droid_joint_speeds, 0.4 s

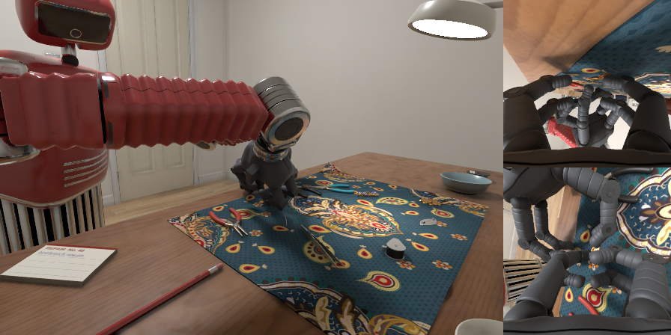R joints 109 53 -92 84 -50 72 -116, 618 -203 26, -5 66 -75, 76 -46 -45, 0, tips 0 0 147, 18 11 108, -18 11 108, -18 -11 108. L joints 87 -2 -55 56 -82 78 37, 616 -188 22, -24 -76 -60, 97 -23 -10, 39, tips 19 28 131, 18 -28 131, -18 -28 131, -18 28 131. Torso joints 185. Camera 594 -757 222, 0 97 -25, 100 1 2

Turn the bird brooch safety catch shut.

[-0.02, -0.01, 0.00, -0.04, 0.00, 0.00, -0.03, 1.00, 0.000, 0.000, 0.000, 0.000, 0.000, 0.000, 0.000, 0.000, 0.000, 0.000, 0.000, 0.000, 0.00, 0.00, 0.00, 0.00, 0.00, 0.00, 0.00, 0.67, 0.001, 0.003, -0.002, 0.000, 0.000, 0.000, 0.000, 0.000, 0.000, 0.000, 0.000, 0.000, 0.000]
